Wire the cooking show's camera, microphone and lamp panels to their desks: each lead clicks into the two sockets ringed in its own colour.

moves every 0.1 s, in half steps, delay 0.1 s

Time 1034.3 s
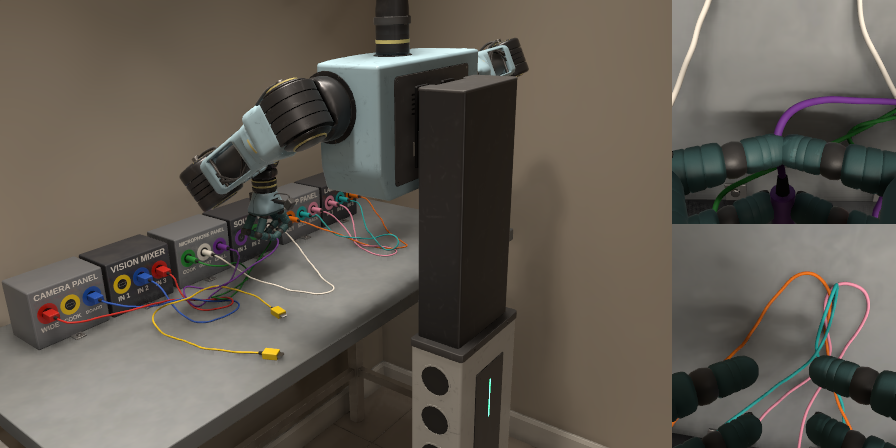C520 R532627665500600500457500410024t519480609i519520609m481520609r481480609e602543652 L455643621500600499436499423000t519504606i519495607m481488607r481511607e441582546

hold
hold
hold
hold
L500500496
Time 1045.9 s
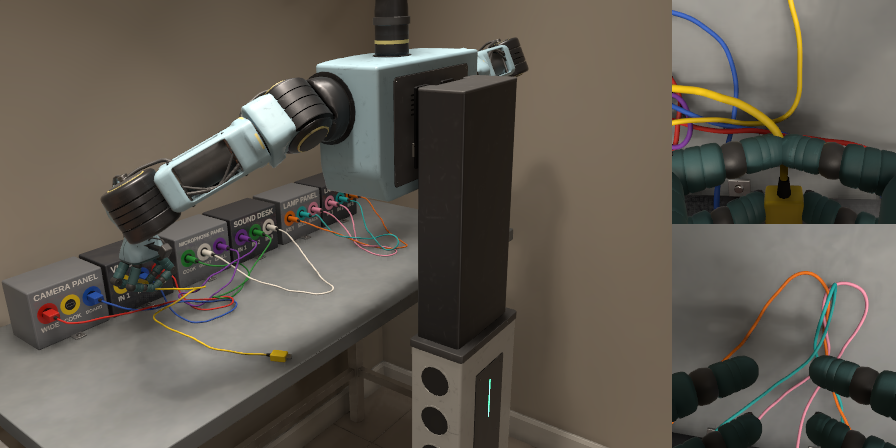C520 R532626665500600500457500410024t519480609i519520609m481520609r481480609e602543652 L398644556501600500436500423000t519504606i519494607m481485608r481515608e426574485

L491516509
hold
hold
hold
hold
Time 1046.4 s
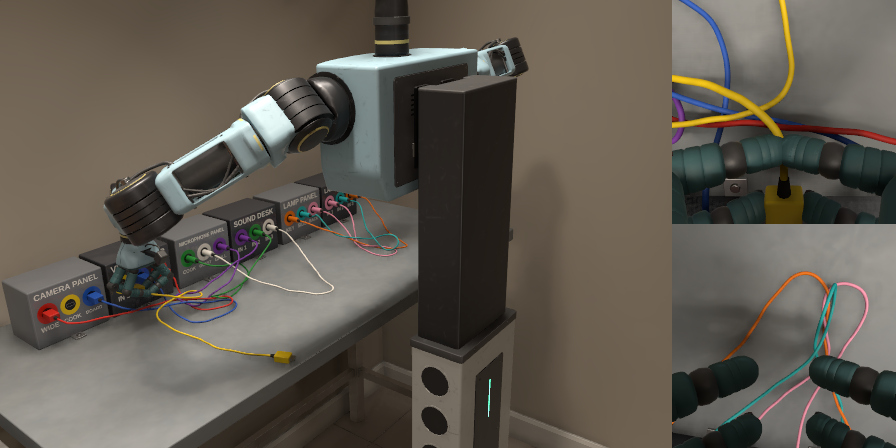C520 R532626665500600500457500410024t519480609i519520609m481520609r481480609e602543652 L396647558500600500436500424000t519504606i519494607m481485608r481515608e426576489

hold
hold
L502500500
hold
hold
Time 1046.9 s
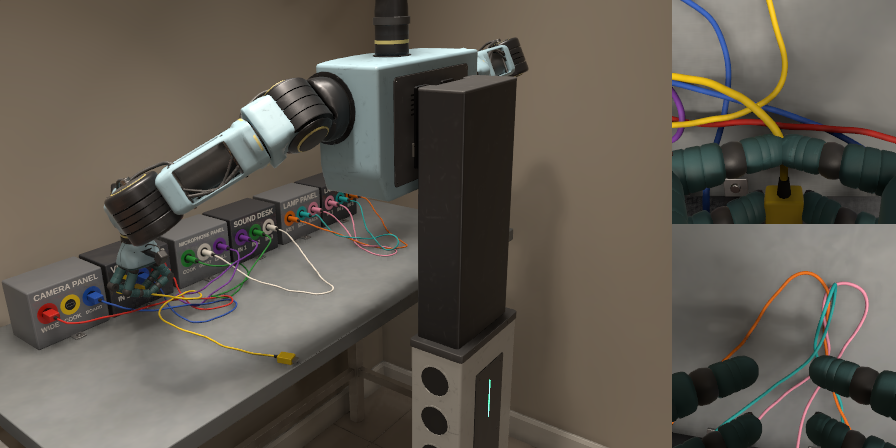C520 R532626665500600500457500410024t519480609i519520609m481520609r481480609e602543652 L396647558500600500436500423000t519504606i519494607m481485608r481515608e426576489

L500498500
hold
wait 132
L495502505502500502500
L485504510502500504500
L476504517505500505500
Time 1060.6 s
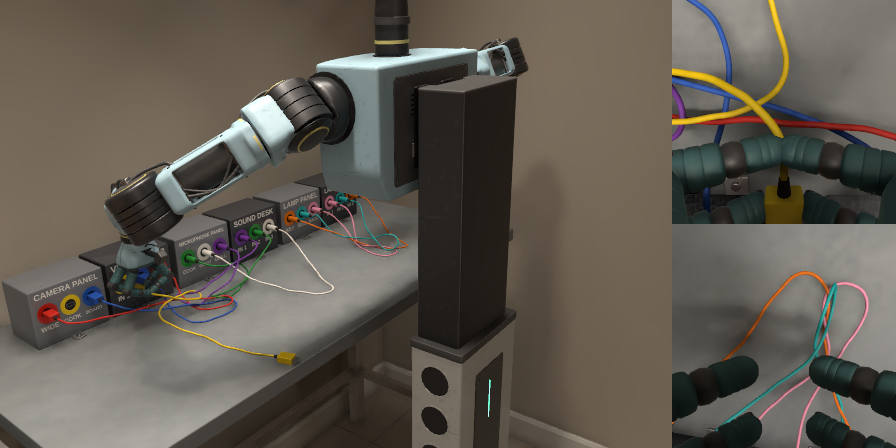C520 R532626665500600500457500410024t519480609i519520609m481520609r481480609e602543652 L396648559499600501436500423000t519504606i519494607m481485608r481515608e425576489

L468504522505500505500e493500525
L469502524
L472500521
L478500519
L480500518m500522479
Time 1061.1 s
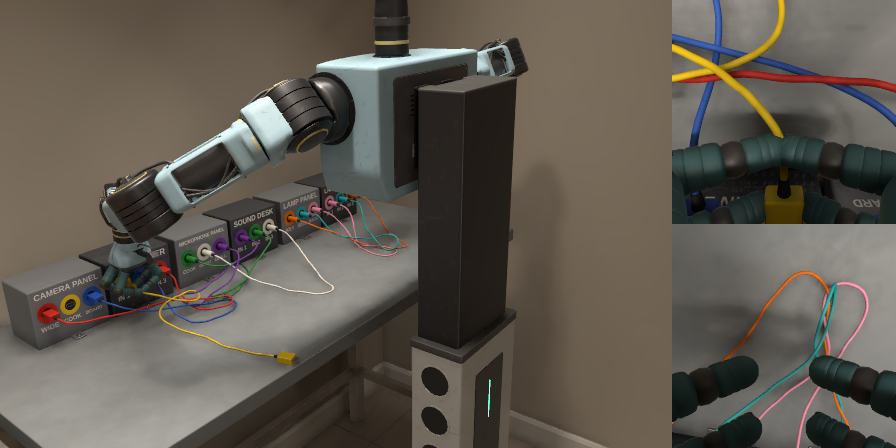C520 R532626665500600500457500410024t519480609i519520609m481520609r481480609e602543652 L390648563497600503436500423000t519504606i519494607m481485607r481515608e424577494

L482500516
L482500516
hold
hold
hold
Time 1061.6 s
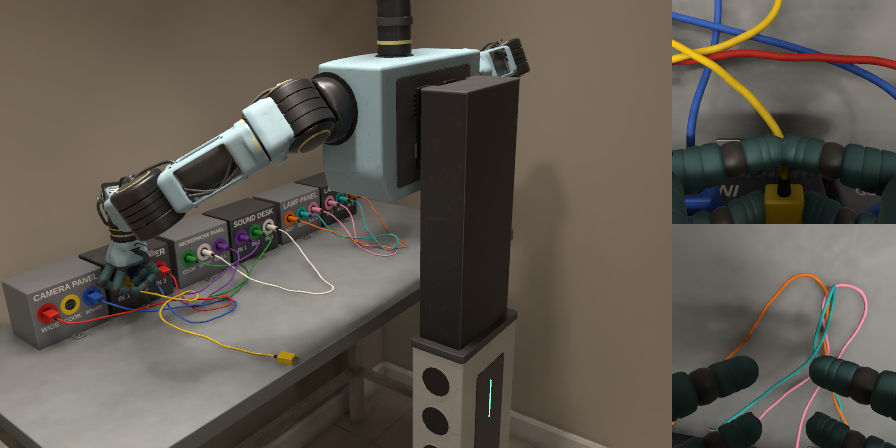C520 R533626664500600500457500410024t519480609i519520609m481520609r481480609e602543652 L388648565497600503436500423000t519504606i519494607m481485607r481515608e424577497

hold
hold
L498498502500500500500
L504498498
L504498498t500493493i500514486m500517486r500482485
Lt500506500i500498497m500505496r500494496
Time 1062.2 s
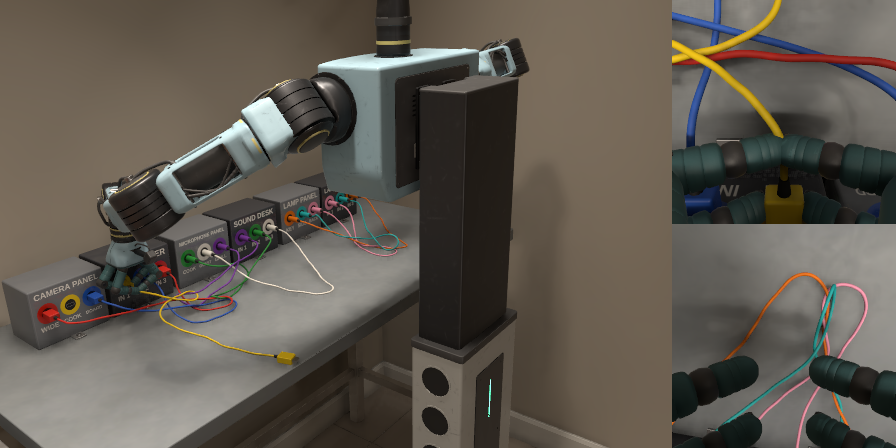C520 R532626664500600500457500410024t519480609i519520609m481520609r481480609e602543652 L388648565496600504436500423000t519504606i519494607m481485607r481515608e424577497

L502498500t500515502i500486501m500495501r500505501
Lt500517503i500484502m500494502r500506501
Lt500516503i500483503m500493502r500506502
Lt500507501i500492502m500494502r500504501
Lt500501500i500498500m500494502r500501500
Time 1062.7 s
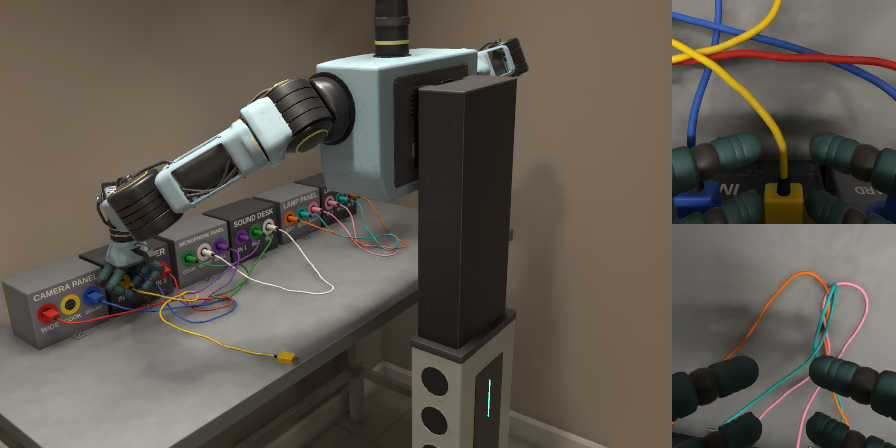C520 R532626665500600500457500410024t519480609i519520609m481520609r481480609e602543652 L388648565497600503436500423027t519522609i519479609m481481608r481521609e424577496

Li500501500
L506492497
L509482493m500496502
L522462483498502498500
L535446472496504497500m500500501
L558442467495522495500m500502499
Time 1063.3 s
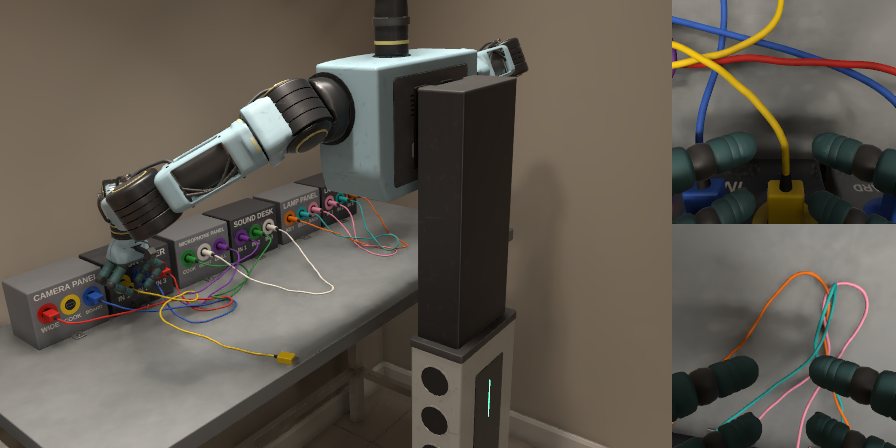C520 R532626665500600500457500410024t519480609i519520609m481520609r481480609e602543652 L389646564497600503436500424027t519521609i519479609m481476610r481521609e424576494

L581448470493544495500t500501500i500499500m500502499r500501500
L603468482496576497500
L616484494496602497500
L625498503498620498500
L630502509498628498500
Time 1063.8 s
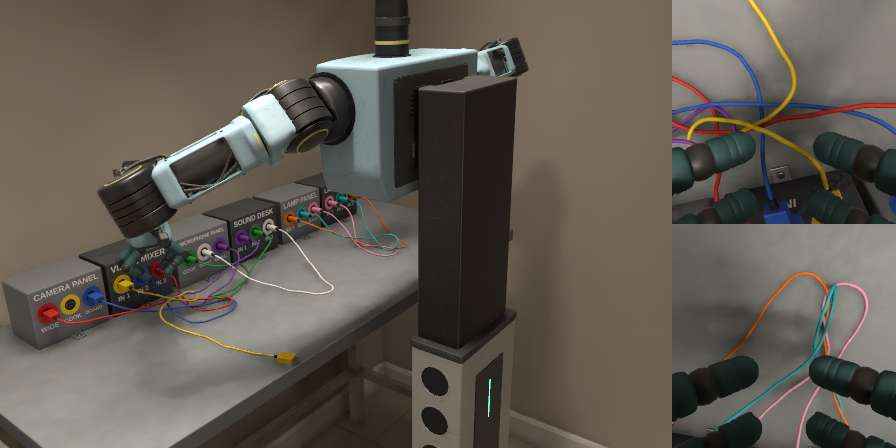C520 R532626665500600500457500410024t519480609i519520609m481520609r481480609e602543652 L405637560499600501414499450028t519522609i519478609m481477609r481522609e424572486

L630504509500632498500
L630502509500632498500
L628502509500632498500
L630502509500630498500e497512529
L630504511500630498500e497516539
